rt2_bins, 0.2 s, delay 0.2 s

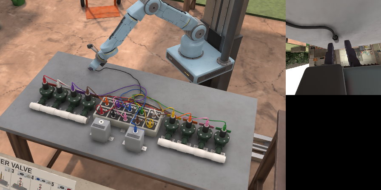R 691 -131 32, 34 -47 -81, 81 59 -1, 27. Base. Camera 1264 1303 1268, -39 -60 -69, -85 52 3

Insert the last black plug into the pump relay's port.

0 128 128 125 128 128 128 161 128 128 128
